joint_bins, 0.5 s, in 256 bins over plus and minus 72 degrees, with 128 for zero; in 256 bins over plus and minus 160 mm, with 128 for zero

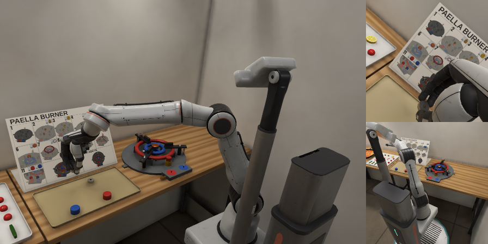R joints -57 20 79 -48 65 37, 494 538 121, 1 1 -100, 97 25 1, 17, tips 22 47 176, 34 86 178, 9 84 178, -14 60 80, -31 60 73. Torso joints 301. Base. Camera -480 796 760, 72 -57 -39, -58 -81 12

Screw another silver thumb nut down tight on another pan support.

144 103 161 140 111 118 3 128 128 128 128 128 128 128 128 128 128 128 128 128 128 128 128 128 128 128
